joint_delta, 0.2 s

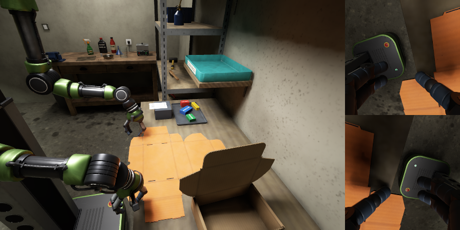R joints 9 -16 99 23 -57 144, 381 -233 20, -13 3 -99, -93 -35 11, 39, tips 0 -26 145, 12 30 147, -12 30 147. L joints -4 -14 98 17 -54 157, 393 165 20, -13 -3 -99, 91 -39 -11, 40, tips 0 28 145, 12 -30 147, -12 -30 147. Torso joints 816. Base. Camera 470 -557 599, 16 82 -55, 98 -18 1

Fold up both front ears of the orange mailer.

R459545462499491511507t500493502i500500500m500500500 L534509491506494497506t500506501i500500500m500500500 B500500500
